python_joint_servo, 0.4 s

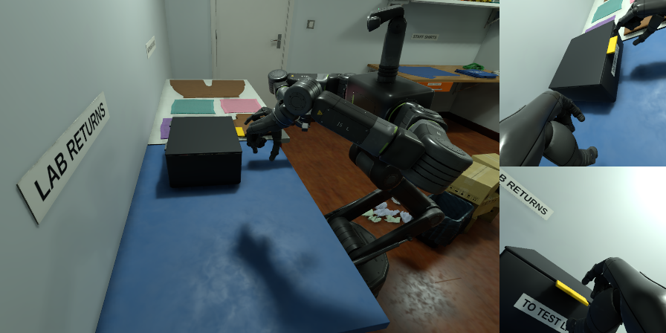R joints 94 34 -107 133 -12 -100 102, 514 -80 152, 78 1 -62, 62 0 78, 39, tips 15 10 125, 15 84 125, 6 43 74, -10 40 66, -21 39 60. L joints 108 56 -81 94 104 -70 -11, 542 224 213, 0 0 -100, -64 77 0, 28, tips 15 -17 124, 15 -76 125, 6 -44 74, -10 -40 66, -21 -39 60. Torso joints 192. Base. Camera 713 858 577, -17 -83 -53, -98 17 5
right.servo_j([1.648, 0.598, -1.868, 2.324, -0.217, -1.744, 1.784])
right.gripper.move(0.039)
right.move_thumb(0.015, 0.010, 0.125)
right.move_index(0.015, 0.084, 0.125)
right.move_middle(0.006, 0.043, 0.074)
right.move_ring(-0.010, 0.040, 0.066)
right.move_little(-0.021, 0.039, 0.060)
left.servo_j([1.889, 0.974, -1.415, 1.644, 1.808, -1.221, -0.188])
left.gripper.move(0.028)
left.move_thumb(0.015, -0.017, 0.124)
left.move_index(0.015, -0.076, 0.125)
left.move_middle(0.006, -0.044, 0.074)
left.move_ring(-0.010, -0.040, 0.066)
left.move_little(-0.021, -0.039, 0.060)
torso.move(0.192)
base.move(0.000, 0.000, 0.000)

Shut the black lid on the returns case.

right.servo_j([1.677, 0.596, -1.860, 2.352, -0.163, -1.763, 1.776])
right.gripper.move(0.047)
right.move_thumb(0.015, 0.004, 0.125)
right.move_index(0.015, 0.090, 0.125)
right.move_little(-0.021, 0.039, 0.059)
left.servo_j([1.891, 0.974, -1.414, 1.644, 1.808, -1.223, -0.187])
left.gripper.move(0.029)
left.move_ring(-0.010, -0.041, 0.066)
left.move_little(-0.021, -0.039, 0.059)
torso.move(0.191)
